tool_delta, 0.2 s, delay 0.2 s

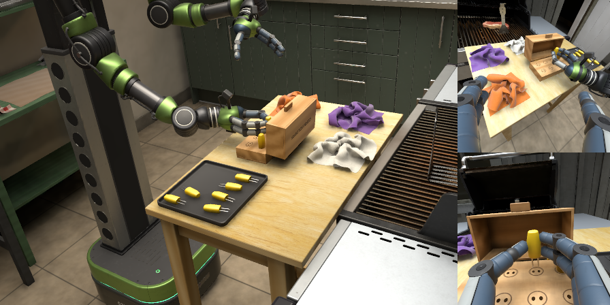R 34 605 1159, 84 -1 -55, -55 -2 -84, 15, tips 0 -16 145, 12 16 146, -12 16 146. L 38 510 1456, 26 50 -83, -93 -12 -36, 126, tips 0 75 145, 12 -74 147, -12 -74 147. Base. Camera 687, -6 51 86, 99 11 0

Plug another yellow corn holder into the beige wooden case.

R494499500500500500485t500509497i500491497m500493498 L500500500 B500500500
